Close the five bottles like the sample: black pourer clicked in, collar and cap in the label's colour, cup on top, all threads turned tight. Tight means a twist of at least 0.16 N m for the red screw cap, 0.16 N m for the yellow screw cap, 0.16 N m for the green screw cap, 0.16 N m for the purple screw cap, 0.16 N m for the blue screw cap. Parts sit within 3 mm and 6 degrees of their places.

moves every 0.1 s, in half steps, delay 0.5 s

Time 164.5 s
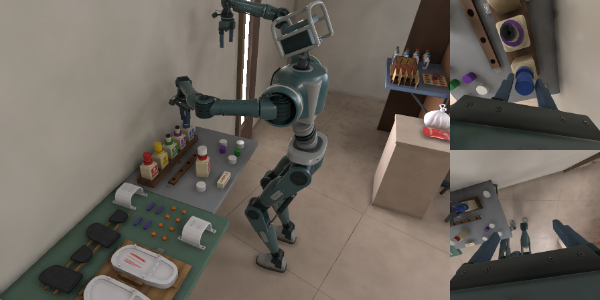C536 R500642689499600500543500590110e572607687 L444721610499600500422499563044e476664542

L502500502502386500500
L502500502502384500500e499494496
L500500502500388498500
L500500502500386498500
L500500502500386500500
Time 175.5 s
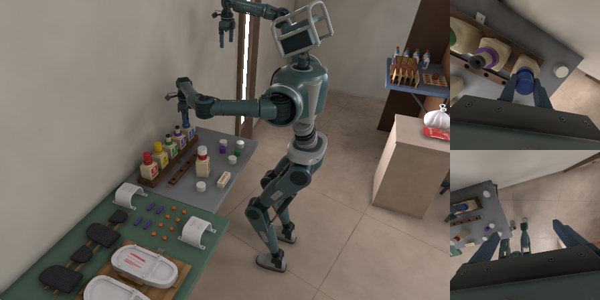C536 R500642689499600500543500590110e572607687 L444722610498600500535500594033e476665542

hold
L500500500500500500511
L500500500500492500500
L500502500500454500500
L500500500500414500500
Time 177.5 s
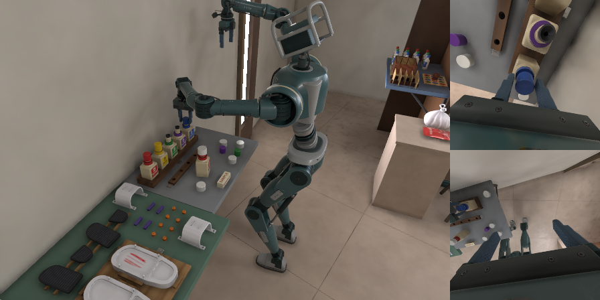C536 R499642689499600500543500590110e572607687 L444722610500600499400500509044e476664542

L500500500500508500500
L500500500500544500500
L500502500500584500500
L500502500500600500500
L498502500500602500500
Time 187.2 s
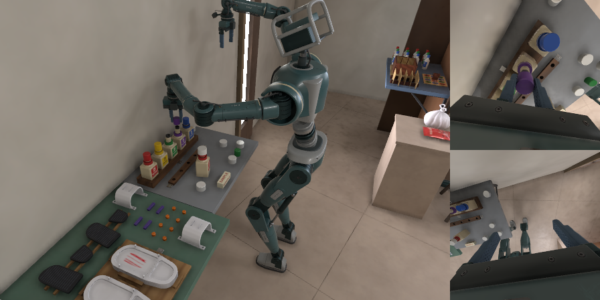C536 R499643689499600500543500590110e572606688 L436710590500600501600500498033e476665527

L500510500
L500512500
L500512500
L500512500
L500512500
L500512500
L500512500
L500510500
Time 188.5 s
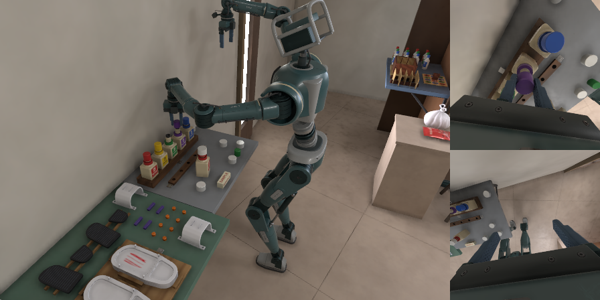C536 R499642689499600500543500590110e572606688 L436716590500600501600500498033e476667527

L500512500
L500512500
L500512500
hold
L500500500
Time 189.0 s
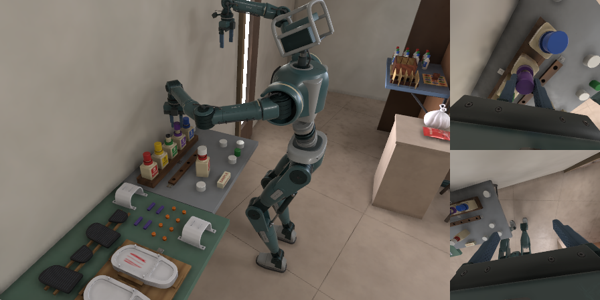C536 R499642689499600500543500590110e572606688 L436719590500600501600500498033e476668527

hold
hold
hold
hold
hold
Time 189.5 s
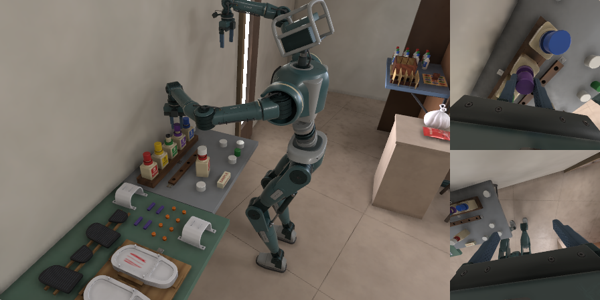C536 R500643689499600500543500590110e572606688 L436720590500600501600500498033e477669527

L502502500500546500500
L502504500500592500500
L502504500500610502500
L502506500500610502500
L502506498500610500500
L502506498500610500500
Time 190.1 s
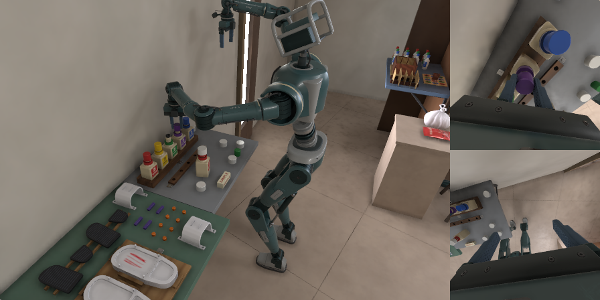C536 R499642689499600500543500590110e572606688 L436720590500600501597500474033e477669527

L502506498500610500500
L500506498500610500500
L500506498500610500500
L500506498500612500500
L500506498500612500500
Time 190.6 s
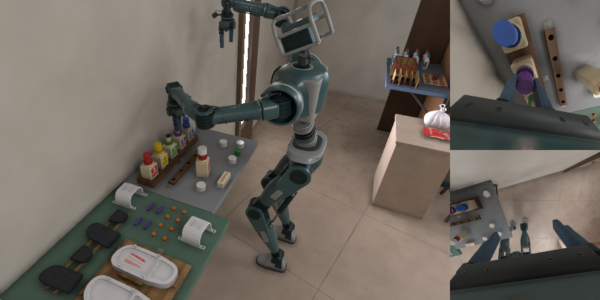C536 R500643689499600500543500590110e572606688 L436720590500600501537500407033e476668527

L500506498502610500500
L500506498502612500500
L500506498500612500500
L498506498500610500500
L498506498502608500500
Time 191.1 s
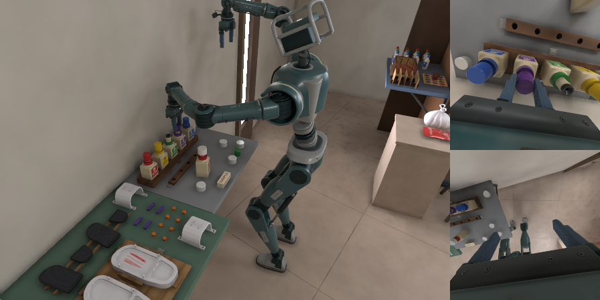C536 R500642689499600500543500590110e572606688 L436720590501600499439500421033e476667527

L498506500500610500500
L498506500500612500500
L498506500500610500500
L498506500500610500500
L498506500500610498500
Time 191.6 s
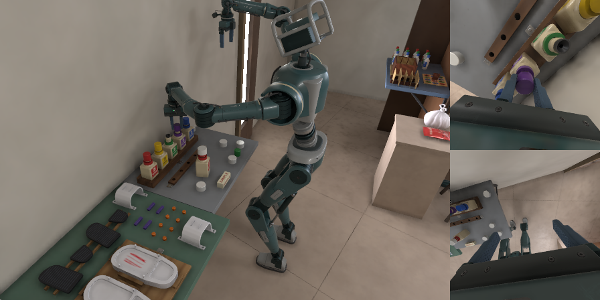C536 R500642689499600500543500590110e572606688 L435720590500600499401500512033e476666527

L498506500500612500500
L500506502500610500500
L500506502500608500500
L500506502500608500500
L500506502500604500500
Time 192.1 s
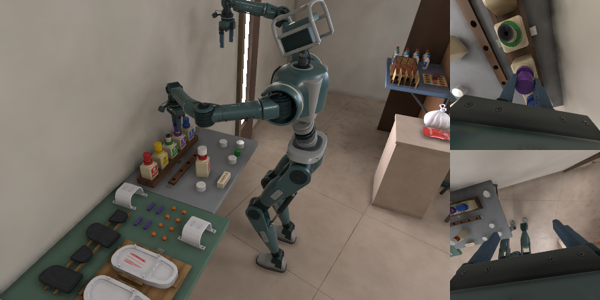C536 R500642689499600500543500590110e572606688 L435720590499600499461500592033e476665527

L500506500500564500500
L500506500500524500500
hold
hold
L500500500500500500500
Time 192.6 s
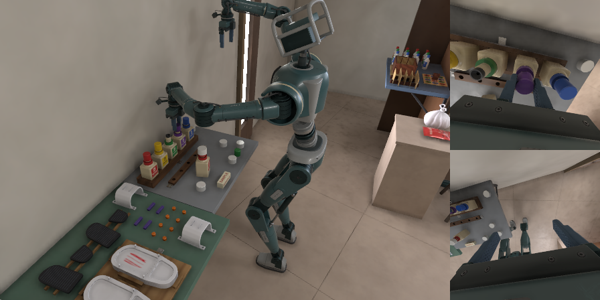C536 R500642689499600500543500590110e572606688 L435720590499600500557500582033e476665527

hold
hold
hold
L500502500500498500511
L500504500500490500500
L500504500500450500500
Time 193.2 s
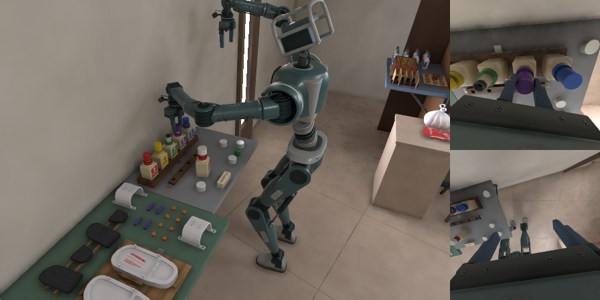C536 R499643689499600500543500590110e572606688 L435720590499600501566500575033e476665527

L500502498500410500500
L500500498500390498500
L500500498500386498500
L500500498500386500500
L500500498500386500500
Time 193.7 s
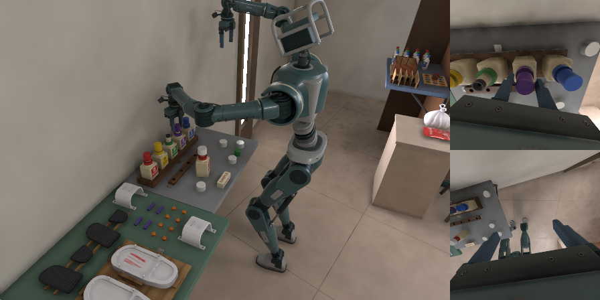C536 R499642689499600500543500590110e572606688 L435721590499600500545500590044e476665527

L500500498500386500500
L502500498500386500500
L502500500500386500500
L502500500500388500500
L502500500500388500500
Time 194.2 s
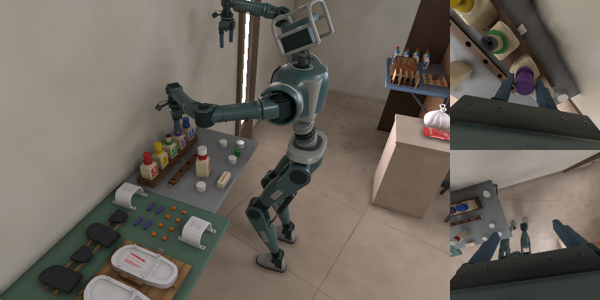C536 R499642689499600500543500590110e572606688 L435721590499600500452500588044e476666527

L502500500500386500500
L502500500500384500500
L502500500500386500500
L500500502500386500500
L500500502500386500500
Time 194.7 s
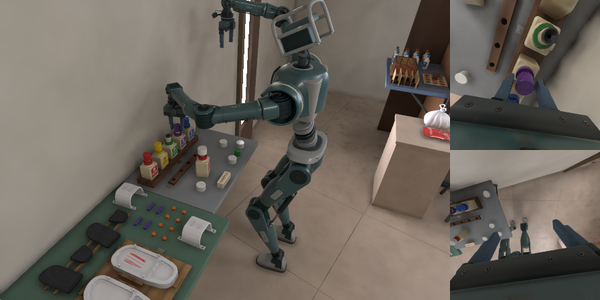C536 R499642689499600500543500590110e572606688 L436721589500600499401500490044e476668527

L500500502500386500500
L500500502500386500500
L500500502500388500500e500498500
L500500502500386500500
L498500502500386500500
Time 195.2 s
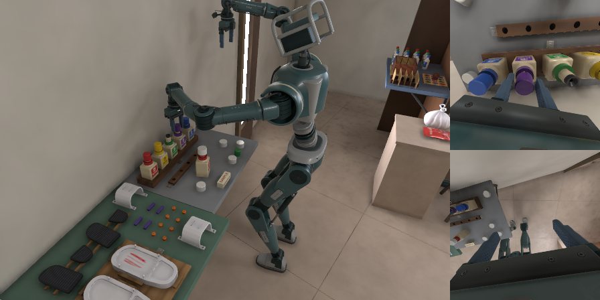C536 R499642689499600500543500590110e572606688 L436721590500600500452500412044e477669527

L500502502500386500500
L498500500500388500500
L498500500500388500500
L498500500502388500500
L498500500502392500460
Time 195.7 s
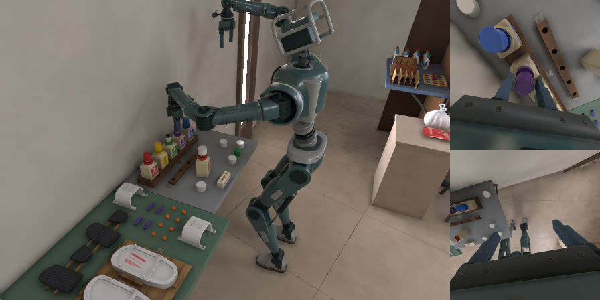C536 R499642689499600500543500590110e572606688 L436721590500600500554500416044e477670527

L500500498500434500460
L502500500500476500460
L500500500
hold
L500500500500502498465
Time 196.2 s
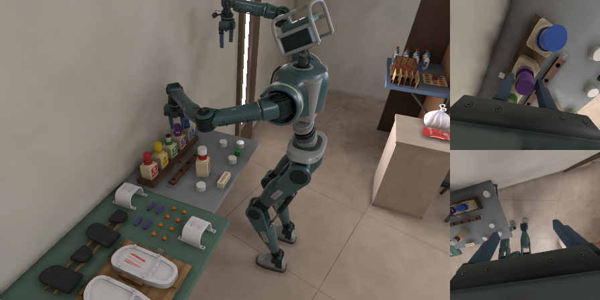C536 R499643689499600500543500590110e572606688 L435721590499600501600501505044e477671527

L500500500500508500500
L500500500500548500500
L502500500500590500500
L502500500498610500500
L502500500498614500500
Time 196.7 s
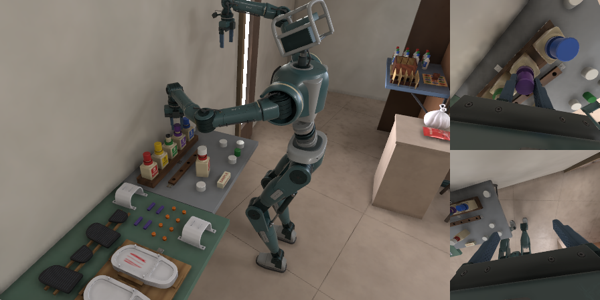C536 R500642689499600500543500590110e572606688 L435721590499600501599501515033e477672527

L502502500500614500500
L502502500500614500500
L502502500500616500500
L502502500500616500500
L502502498500612502500
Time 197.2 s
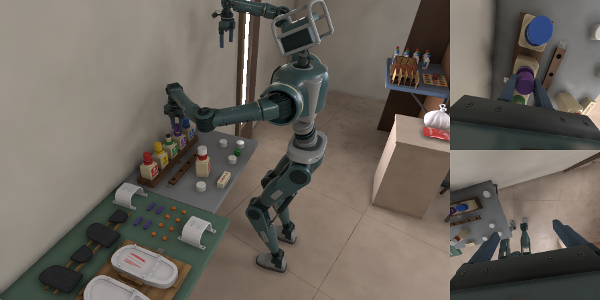C536 R499643689499600500543500590110e572606688 L436721590500600501581501442033e477671527

L500502498500612502500
L500502498500616500500
L500502498500614500500
L500502498500614500500
L500502498500612500500
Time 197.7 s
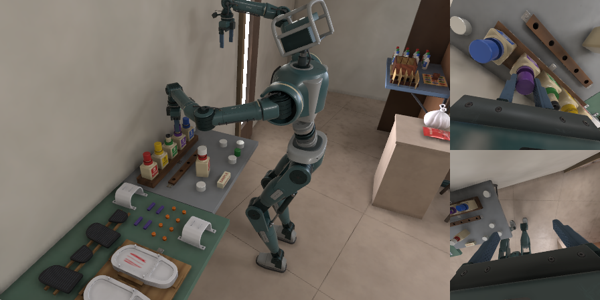C536 R499643689499600500543500590110e572606688 L436721590500600501488501401033e477669527

L498502498500614500500
L498502498500616500500
L498502498500612500500
L498502500502614500500
L498502500502614500500
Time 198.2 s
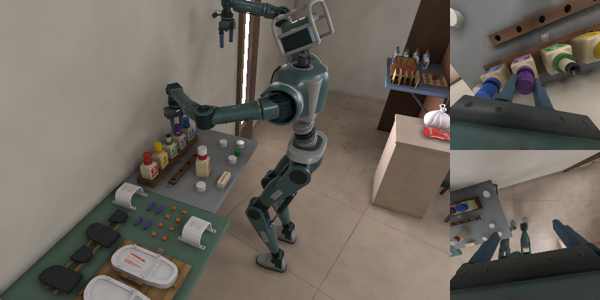C536 R500643689499600500543500590110e572606688 L436721590500600499403500474033e476668527

L500502500500616500500
L500502500500614500500
L498502500500614500500
L498502500500612500500
L500502502500614500500
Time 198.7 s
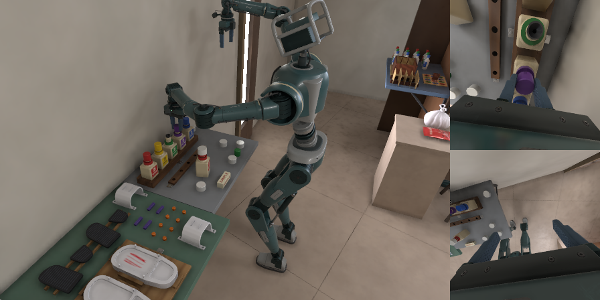C536 R500642689499600500543500590110e572606688 L435721590500600499431500573033e476667527

L500502502500614500500
L500502502500608498500
L500502500500568498500
hold
hold
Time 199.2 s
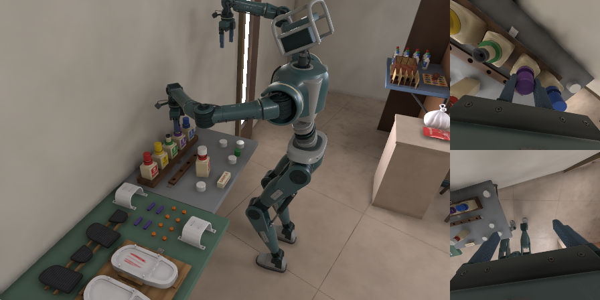C536 R500642689499600500543500590110e572606688 L435722590498600500520500598033e476666527

hold
L500500500500500498511
L500500500500492498500
L500500500500452498500
L500502498500408500500
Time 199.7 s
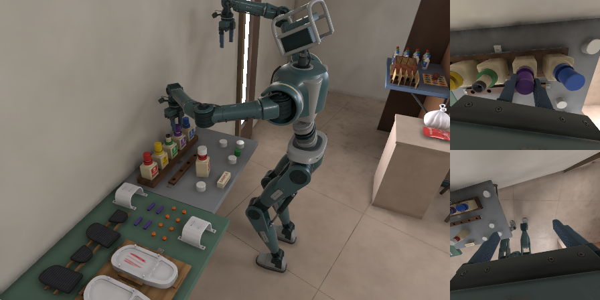C536 R500642689499600500543500590110e572606688 L435722590499600500566501575033e476666527

L500502498500390500500
L500502498502386498500
L502502498502386498500
L500498498500388500500e498496502
L502498500500386500500
L502500500500386500500
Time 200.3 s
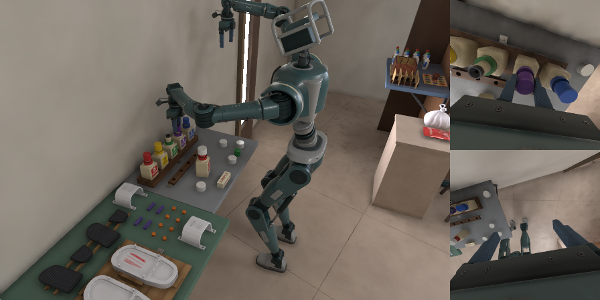C536 R500642689499600500543500590110e572606688 L435721590498600500516501599041e476666527

L502500498500388500500
L500500500500386500500
L500500502502386500500
L502500502500386500500
L502500500500386500500
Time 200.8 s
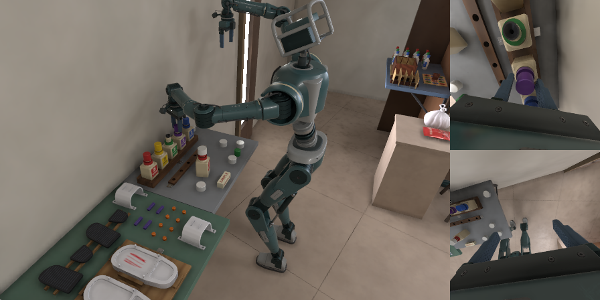C536 R500642689499600500543500590110e572606688 L436722589499600499420500561044e476667527

L502500502500388500500
L500500500500386500500
L500500502500384500500
L500500502500386500500
L500500502500388500500
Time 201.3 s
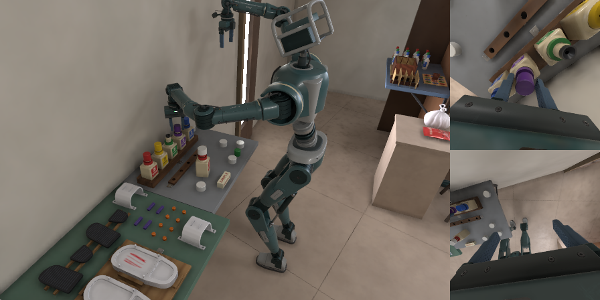C536 R499642689499600500543500590110e572606688 L436722590500600500409500459044e476668527

L500500502500388500500
L500500502500386500500
L500500502500386500500e500498500
L498500500500388500500
L498500500500386500500
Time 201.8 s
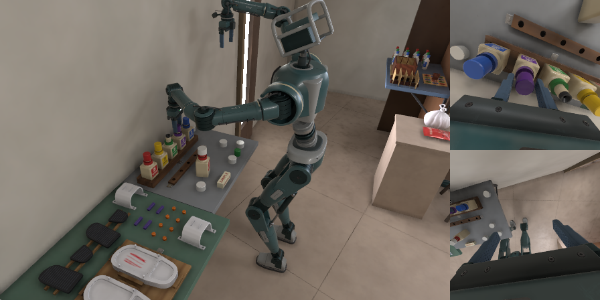C536 R499642689499600500543500590110e572606688 L436722590500600500493500400044e477670527

L498502500502388500500
L498500500502386500500
L498498500500394500460
L500500500500434498460
L500502500500476498460
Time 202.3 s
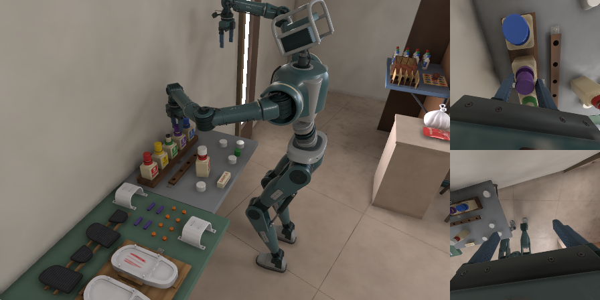C536 R499642689499600500543500590110e572606688 L436722590500600500584501445044e477670527

L500500500500496500464
hold
hold
L500500500500508500500
L500500500500548500500
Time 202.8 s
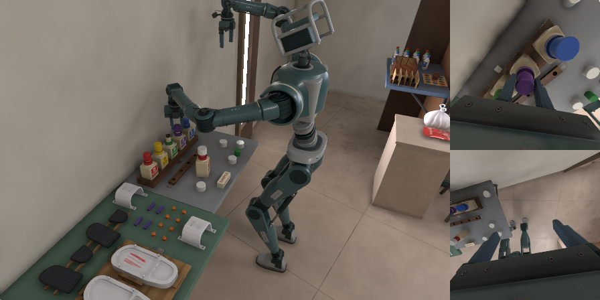C536 R500642689499600500543500590110e572606688 L436722590500600501599500515034e477672527

L502500500500592500500
L502500500500610502500
L502502500500614502500
L500502500500612500500
L500502500500616500500
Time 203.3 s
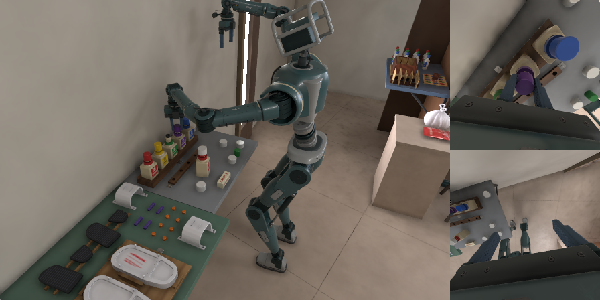C536 R499642689499600500543500590110e572606688 L436722590500600501600500500033e477671527

L502502498500614502500
L502502498500614502500
L500502498500614500500
L500502498500612500500
L500502498500614500500
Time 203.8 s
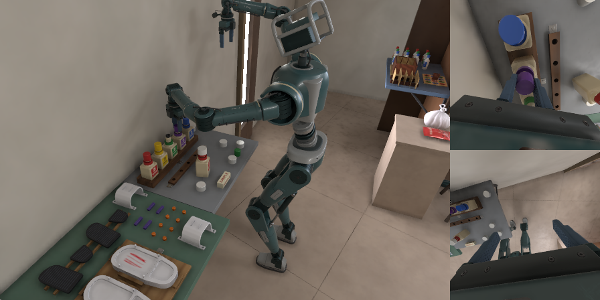C536 R500642689499600500543500590110e572606688 L436722590501600501549500413033e477670527

L500502498500614500500
L500502498502612500500
L500502498502614500500
L498502498500614500500
L498502500500614500500
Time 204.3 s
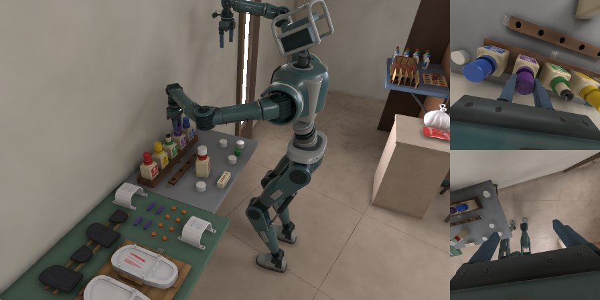C536 R500643689499600500543500590110e572606688 L436722590501600500446500416033e477669527

L498502500500612500500
L500502500500614500500
L500502500500614500500
L498502500500614500500
L498502500500614498500
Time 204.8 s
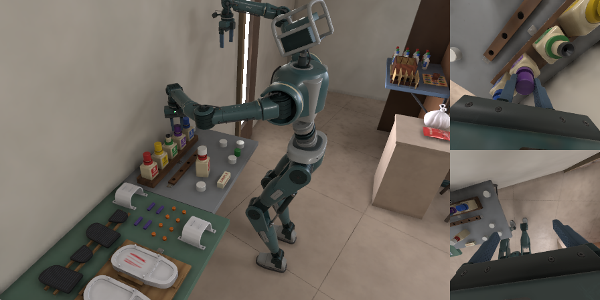C536 R500643689499600500543500590110e572606688 L436722590500600499402500517033e476668527

L500502500500612500500
L500502500500614500500
L500502500500614498500
L500502500500614498500
L500502500500606500500
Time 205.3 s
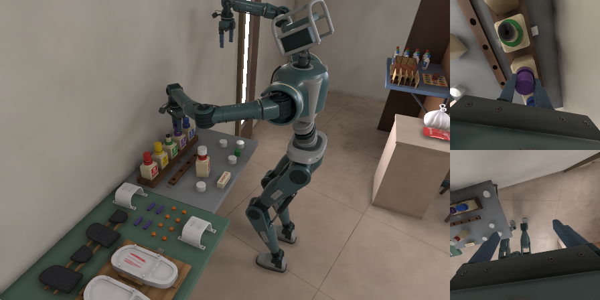C536 R500642689499600500543500590110e572606688 L435722590499600499458500591033e476667527

L500502500500566500500
hold
hold
hold
L500500500500500500511
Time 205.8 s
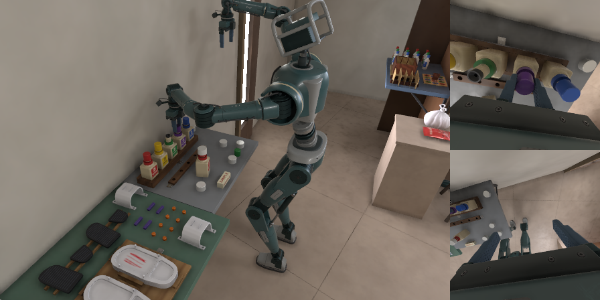C536 R500642689499600500543500590110e572606688 L435722590499600501559500581033e476666526

L500500500500492500500
L500500498500454500500
L500500498500414500500
L500500500500396498500
L500500500500392498500
L500500500500392500500
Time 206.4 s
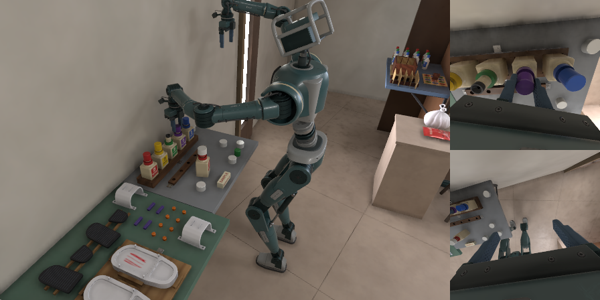C536 R499643689499600500543500590110e572606688 L435722590499600501564500577044e476666526

L500500498500392500500
L502500498500394500500
L502500500500392500500e500494498
L502500500500390500500
L500498500500390500500
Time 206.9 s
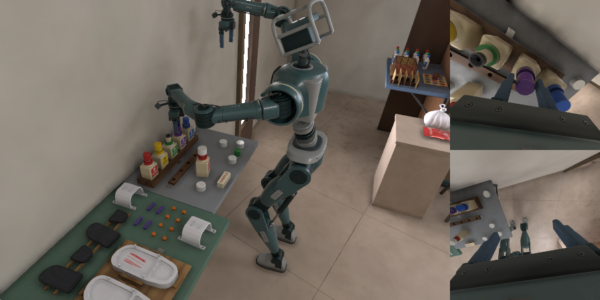C536 R499643689499600500543500590110e572606688 L435722590500600500488500599044e476667527

L500500500500392500500
L500500500500392500500
L502500500500390500500
L502500500500400500460
L502500500500436500460
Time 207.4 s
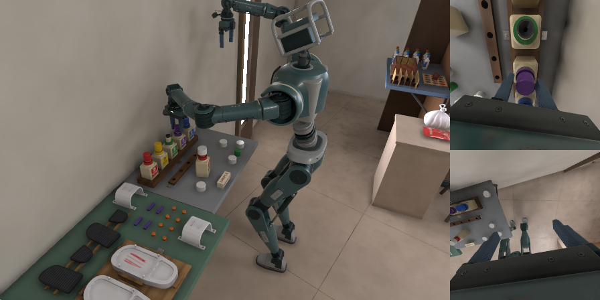C536 R500642689499600500543500590110e572606688 L436722589500600499405500532044e476667527

L500500500500478500460
L500500500500496500466
L500500500500508500500
L498500500500546500500
L498502500500584500500
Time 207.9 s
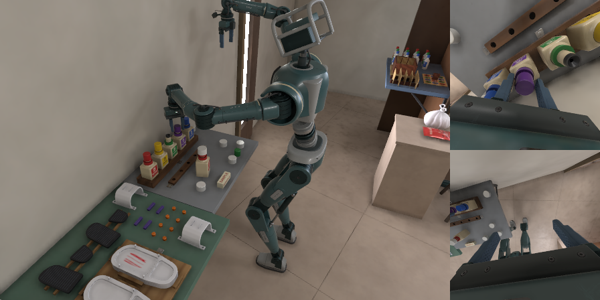C536 R499642689499600500543500590110e572606688 L436722589500600500415500448034e476668526

L498502500500602500500
L498502500500604500500
L500502500500604500500
L500502500500604500500
L500502502500604500500
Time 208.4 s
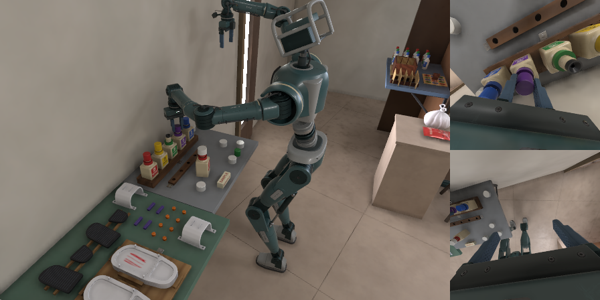C536 R500642689499600500543500590110e572606688 L436722589500600500405500468033e476668527

L500502502500606500500
L500502502500606500500
L500502502500602500500
L500502500500584500500
L500502500500568500500
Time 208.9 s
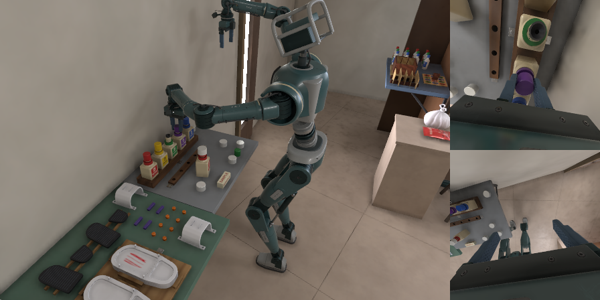C536 R499642689499600500543500590110e572606688 L435722589499600500427500568033e476667527

L500502500500560500500
L500502500500554500500
L500502500500534500500
hold
hold
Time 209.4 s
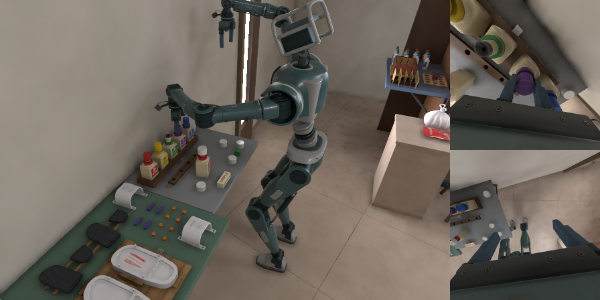C536 R500643689499600500543500590110e572606688 L435722590499600500503500600033e476666527

L500504498500508500500
L500504500500514500500
L500506500500512500500
hold
hold
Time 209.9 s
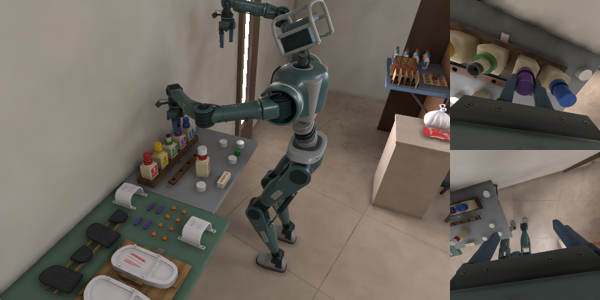C536 R500643689499600500543500590110e572606688 L435722590499600500528500596033e476666527

L500508498500516500500
L502508498500530500500
L500510498500522500500
hold
hold
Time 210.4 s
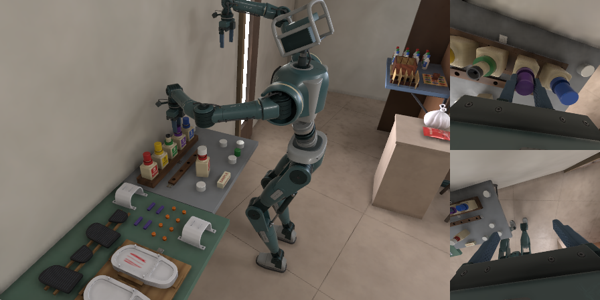C536 R500642689499600500543500590110e572606688 L435723590499600500535500594033e476666527

hold
L498502500500500500500
hold
hold
hold
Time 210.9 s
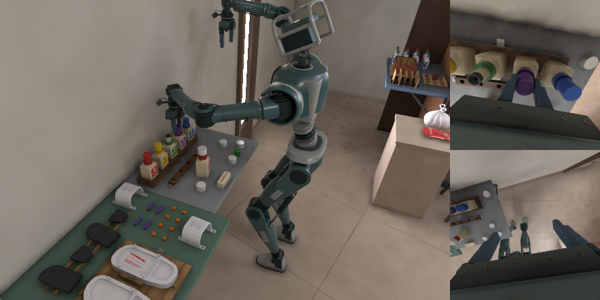C536 R500642689499600500543500590110e572606688 L435723590499600500547501588033e476666527

L500500500
hold
hold
hold
L500500500500500500512
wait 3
L500498500
L500492500
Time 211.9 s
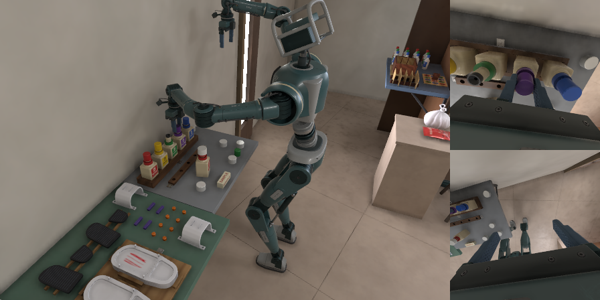C536 R499642689499600500543500590110e572606688 L435723590499600500547501588034e476666527

L502482498
L508468497500488500500
L516460496500472500503
L531476493500456500500
L547498491500438500500
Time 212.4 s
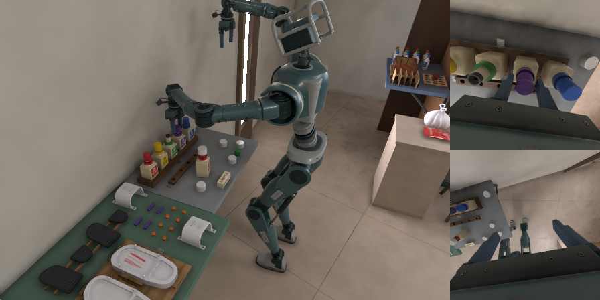C536 R499642689499600500543500590110e572606688 L435722590499600500547501588045e476666527

L559512489500424500500
L565520490502414498500
L570524492502410498500
L570526493500410498500
L572528493500410500500
